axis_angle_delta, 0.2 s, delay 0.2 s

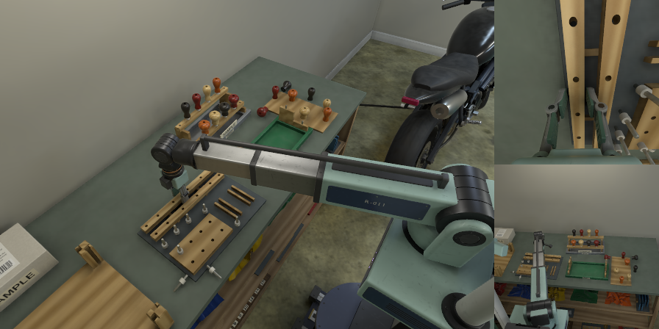R 765 223 894, 0 0 -100, -100 3 0, 33. Base. Camera 210 593 1732, 40 -55 -74, -81 -58 -1

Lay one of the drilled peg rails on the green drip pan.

position: 0.0 0.0 -0.1; gripper: 0.0
base: 0.0 0.0 0.0
